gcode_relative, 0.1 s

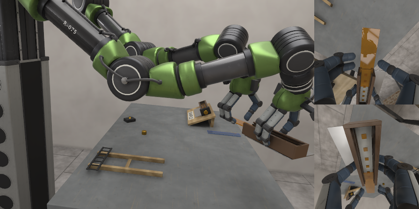R 745 -231 192, -13 21 -97, -87 -50 0, 38, tips 0 -26 145, 12 29 146, -12 29 146. L 682 -133 193, 1 1 -100, 86 50 1, 46, tips 0 32 130, 12 -31 131, -12 -31 131. Base. Camera 490 -808 408, -8 96 -27, 99 10 7

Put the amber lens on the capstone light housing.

T1 G91 G1 X0.0 Y0.0 Z0.0 A0.0 B0.0 C0.0 S22.8
T2 G91 G1 X-9.9 Y16.4 Z0.1 A0.0 B0.0 C0.0 S46.1
